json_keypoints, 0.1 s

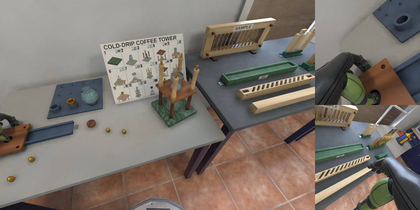R 521 -521 1092, -1 -1 -100, 76 -64 0, 96, tips 15 -12 123, 21 106 124, 4 106 125, -13 107 122, -28 104 102. L 417 654 746, 0 0 -100, -95 -31 0, 60, tips 15 -9 124, 24 -84 125, 6 -84 125, -10 -40 66, -21 -39 59. Base. Camera 99 2 1303, 66 1 -75, 2 -100 0
{"right": {"points": [521.9, -520.5, 1211.8, 476.9, -483.8, 1091.9, 565.5, -558.6, 1091.7], "thumb": [15.0, -12.0, 123.1], "index": [21.1, 105.7, 124.2], "middle": [4.0, 106.3, 125.3], "ring": [-12.5, 106.7, 121.6], "little": [-28.1, 104.4, 102.2]}, "left": {"points": [416.4, 654.0, 866.3, 378.7, 641.5, 746.1, 455.1, 666.3, 746.4], "thumb": [14.6, -9.1, 123.9], "index": [23.7, -84.3, 125.0], "middle": [6.1, -84.4, 125.0], "ring": [-9.7, -40.4, 66.2], "little": [-20.9, -39.1, 59.2]}, "base": [0.0, 0.0, 0.000]}

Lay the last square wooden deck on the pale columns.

{"right": {"points": [521.8, -520.7, 1211.9, 476.7, -483.7, 1092.0, 565.3, -558.5, 1091.7], "thumb": [14.9, -12.0, 123.1]}, "left": {"points": [417.1, 652.4, 866.9, 379.5, 639.9, 746.8, 455.8, 664.7, 747.1], "thumb": [14.7, -9.2, 123.9], "index": [23.7, -84.5, 125.0], "middle": [6.1, -84.5, 124.9], "little": [-20.7, -39.1, 59.2]}}
